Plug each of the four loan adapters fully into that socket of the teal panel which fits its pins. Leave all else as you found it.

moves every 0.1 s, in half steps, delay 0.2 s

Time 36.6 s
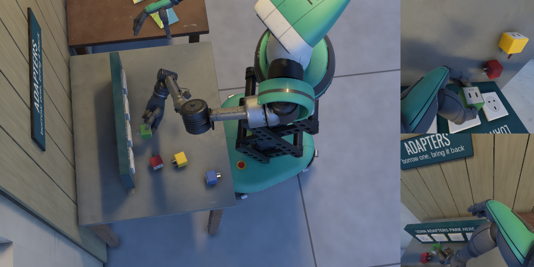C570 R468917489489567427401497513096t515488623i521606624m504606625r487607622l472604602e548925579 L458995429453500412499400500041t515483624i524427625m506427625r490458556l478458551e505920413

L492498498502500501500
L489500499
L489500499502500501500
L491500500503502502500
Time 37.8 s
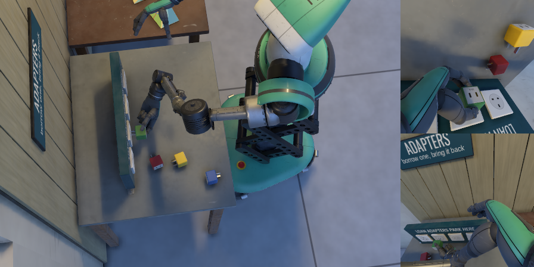C570 R468917489489567427401497513096t515488623i521606624m504606625r487607622l472604602e548925579 L452995428452501412501400498041t515482624i524427625m506427625r489457556l478458551e505921413

hold
hold
L490500497
L483498497t503467491i498518495m499516495
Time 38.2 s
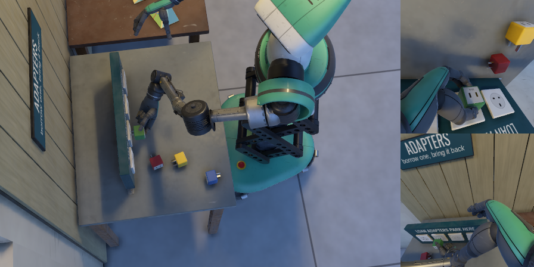C570 R468917489489567427401497513096t515488623i521606624m504606625r487607622l472604602e548925579 L452995428452501412500400498041t515482624i524427625m506427625r489457556l478458551e505922413

L480496498498500499500t504458485i497523493m499521492
L479494497497500496500t503457484i497524493
L479494497497500494500t503456483i497525492m499523492
L475492495495500493500
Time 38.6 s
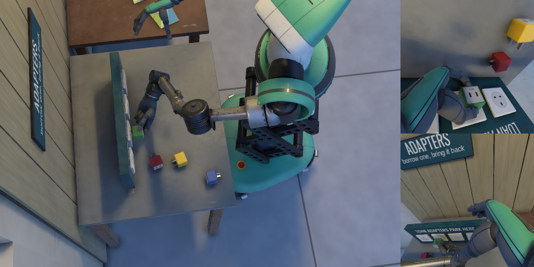C570 R468917489489567427401497513096t515488623i521606624m504606625r487607622l472604602e548925579 L450995428453501412499400499040t517482624i524427625m507427625r489457556l478458551e506923415

L469490494493502492500
L467488493492502493500
L473490494
L477490496497502501500
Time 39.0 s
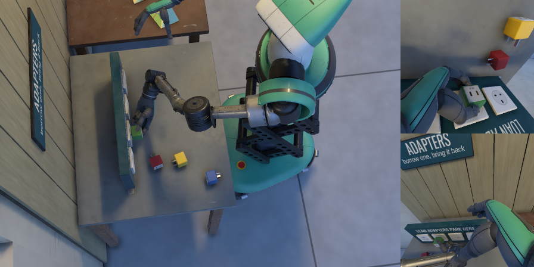C570 R469916489489567427401497513096t515488623i521606624m504606625r487607622l472604602e548925579 L448994428453502412492400502039t520480624i525426625m507427625r489457556l478458551e506924418

hold
L478490494
L480490495t498461485i496525493m498522492
L489494496502500508500t497468490i497521495m498518494
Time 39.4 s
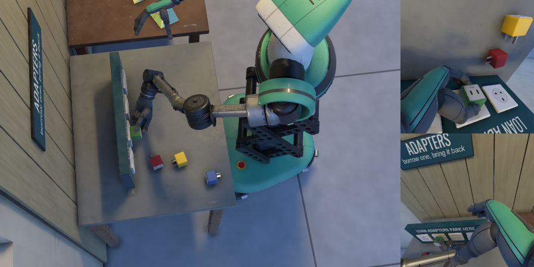C570 R469916489489567427401497513096t515488623i521606624m504606625r487607622l472604602e548925579 L447994428453502412490401503039t522480624i525425625m507426625r489457556l478458551e506924419

L496496495505500512500t496475494i497518497m499515496
L501498498505500512500t496479495i498516497m499513496
L504498497503500511500t498481496i498514498m499512497
Lt499483496i498511498m499510497
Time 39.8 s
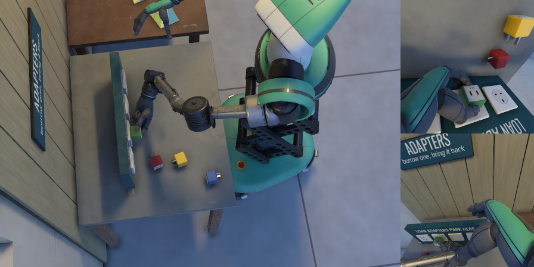C570 R468917489489567427401497513096t515488623i521606624m504606625r487607622l472604602e548925579 L448994428453502412495400500040t519481624i524426626m507426625r489457556l478458551e506923416

Lt501484497
Lt502485498i499509499m500509498
L500498500
Lt502489499i499507499m500507499
Lt500496499i499503499m500502499
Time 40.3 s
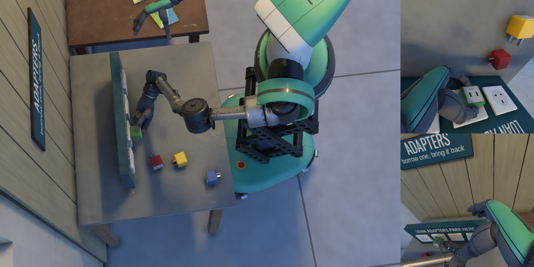C570 R468917489489567427401497513096t515488623i521606624m504606625r487607622l472604602e548925579 L448994428453501412498400500041t517482625i524426626m507426626r489457556l478458551e506923415

L503498502t500501500i499500500m499500500
Li500499500m500499500
L509498505t500502500i500499500m500499500
L523498513t500502500i500498500m500498500
L539498524t500505499i500494499m500495499r500501501l500501501
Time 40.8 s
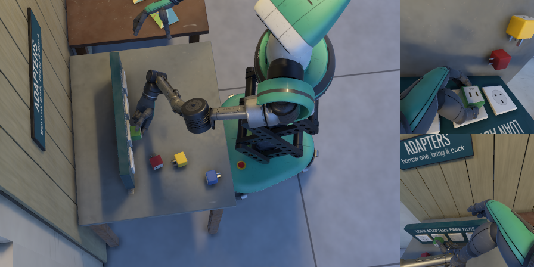C570 R468917489489567427401497513096t515488623i521606624m504606625r487607622l472604602e548925579 L449994428453501412498400500045t517483625i524423626m506424626r489457556l478458551e506923415

L557498537t499510500i500489499m500489499r500502504
L575500542504500500500t499513500i500487500m500487500r500501503l501502505
L587494521527496506500t499509500i500491500m500490500r500501507l501501504e496482450
L593488490550492512500t499505500
